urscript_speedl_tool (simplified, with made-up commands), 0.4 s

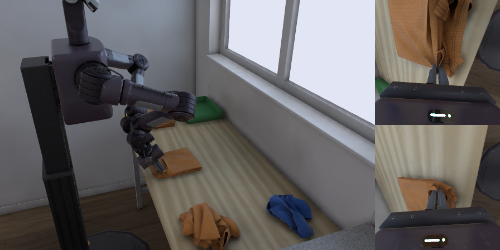R -128 854 1231, 47 87 18, -81 50 -32, 3. L -184 854 1371, 46 87 18, -81 50 -32, 5. Base. Camera 892, -1 45 89, 100 1 0

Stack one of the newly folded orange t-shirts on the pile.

right: speedl(in_tool([-0.002, 0.021, -0.004, 0.02, 0.00, 0.00]), a=5)
right: rq_move(212)
left: speedl(in_tool([-0.001, 0.020, -0.007, 0.02, 0.01, -0.01]), a=5)
left: rq_move(209)
set_base([0.000, 0.000, 0.000])
